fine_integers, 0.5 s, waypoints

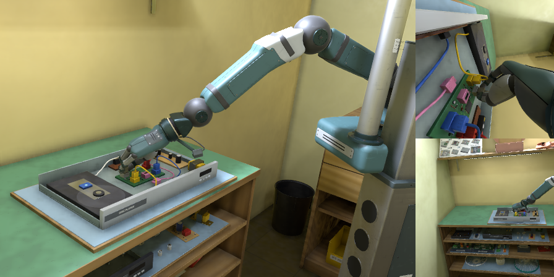R 86 770 45, 43 42 -80, -54 83 14, 2, tips 14 36 123, 18 60 125, 7 45 63. Base. Camera -882 891 490, 89 -31 -33, -29 -95 10
8645,76974,4477,-6716,24602,4134,162,1399,3575,12322,1768,5992,12508,655,4482,6286,0,0,0

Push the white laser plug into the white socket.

8571,76968,4599,-6986,25202,2897,491,1404,3249,12356,1768,6276,12522,649,4480,6365,-3,0,2
